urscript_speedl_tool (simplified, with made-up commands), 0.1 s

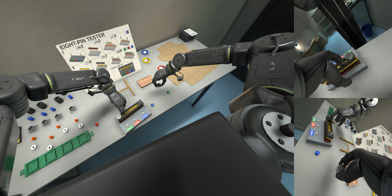R 75 536 415, 1 100 1, -100 1 -2, 20, tips 13 22 104, 21 54 105, 5 54 105, -8 34 49, -18 34 44. L -155 550 258, 1 100 0, -71 1 70, 42, tips 13 -12 105, 20 -67 105, 5 -66 105, -8 -34 55, -18 -33 50. Base. Camera 1435, 0 86 51, 100 0 0

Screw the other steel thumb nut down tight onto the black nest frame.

right: speedl(in_tool([0.104, 0.076, -0.035, 0.02, 0.02, 0.68]), a=5)
right: rq_move(240)
right: set_thumb([0.000, 0.000, 0.000])
right: set_index([0.000, 0.000, 0.000])
right: set_middle([0.000, 0.000, 0.000])
right: set_ring([0.000, 0.000, 0.000])
right: set_little([0.000, 0.000, 0.000])
left: speedl(in_tool([0.000, 0.000, 0.000, 0.00, 0.00, 0.00]), a=5)
left: rq_move(115)
left: set_thumb([0.000, 0.000, 0.000])
left: set_index([0.001, 0.011, 0.003])
left: set_middle([0.000, 0.000, 0.000])
left: set_ring([0.000, 0.000, 0.000])
left: set_little([0.000, 0.000, 0.000])
set_base([0.000, 0.000, 0.00])
